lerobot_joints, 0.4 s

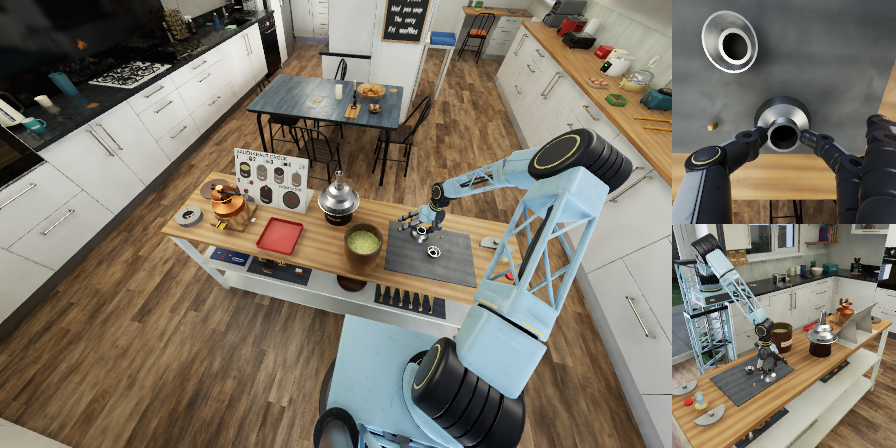R joints 25 62 27 94 -41 34 -66, 756 -55 57, 0 4 -100, 0 100 4, 39, tips 0 -32 175, 30 112 168, 0 30 178, -30 114 166. Torso joints 712. Base. Camera 12 220 995, 58 14 -80, 23 -97 0
{"j1.pos": 24.7, "j2.pos": 61.9, "j3.pos": 27.0, "j4.pos": 94.4, "j5.pos": -40.5, "j6.pos": 33.8, "j7.pos": -65.8, "grip.pos": 25, "thumb_x.pos": 0.0, "thumb_y.pos": -32.4, "thumb_z.pos": 175.4, "index_x.pos": 30.3, "index_y.pos": 111.5, "index_z.pos": 167.8, "middle_x.pos": 0.0, "middle_y.pos": 29.7, "middle_z.pos": 177.6, "ring_x.pos": -30.3, "ring_y.pos": 114.1, "ring_z.pos": 165.7, "t1.pos": 712.3, "forward.pos": 0.0, "left.pos": 0.0, "turn_left.pos": 0.0}

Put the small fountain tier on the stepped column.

{"j1.pos": 26.5, "j2.pos": 56.8, "j3.pos": 29.6, "j4.pos": 96.3, "j5.pos": -38.2, "j6.pos": 37.4, "j7.pos": -67.2, "grip.pos": 16, "thumb_x.pos": 0.0, "thumb_y.pos": -13.7, "thumb_z.pos": 169.8, "index_x.pos": 30.3, "index_y.pos": 104.1, "index_z.pos": 172.4, "middle_x.pos": 0.0, "middle_y.pos": 0.7, "middle_z.pos": 167.0, "ring_x.pos": -30.3, "ring_y.pos": 101.7, "ring_z.pos": 173.0, "t1.pos": 712.5, "forward.pos": 0.2, "left.pos": 0.0, "turn_left.pos": 0.0}
